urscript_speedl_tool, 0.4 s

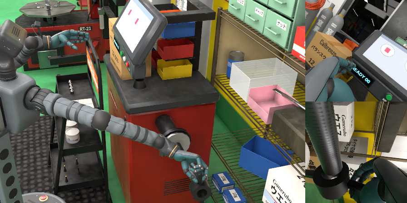R 196 1044 1154, 31 56 -77, 95 -14 28, 12, tips 17 39 122, 23 66 125, 4 65 123, -9 31 76, -21 39 59. L -324 663 1666, 94 19 -29, -32 20 -93, 96, tips 15 12 123, 21 -106 124, 4 -106 125, -13 -107 122, -28 -104 102. Camera 1776, 1 51 86, 100 -1 0

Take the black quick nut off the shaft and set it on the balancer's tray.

speedl(in_tool([-0.061, -0.115, -0.022, 0.16, 0.04, -0.23]), a=5) # right
rq_move(255) # right
set_thumb([0.000, 0.000, 0.000]) # right
set_index([0.000, 0.000, 0.000]) # right
set_middle([0.000, 0.000, 0.000]) # right
set_ring([0.003, 0.000, 0.007]) # right
set_little([0.000, 0.000, 0.000]) # right
speedl(in_tool([0.001, 0.001, -0.002, 0.00, 0.00, 0.00]), a=5) # left
rq_move(0) # left
set_thumb([0.000, 0.000, 0.000]) # left
set_index([0.000, 0.000, 0.000]) # left
set_middle([0.000, 0.000, 0.000]) # left
set_ring([0.000, 0.000, 0.000]) # left
set_little([0.000, 0.000, 0.000]) # left
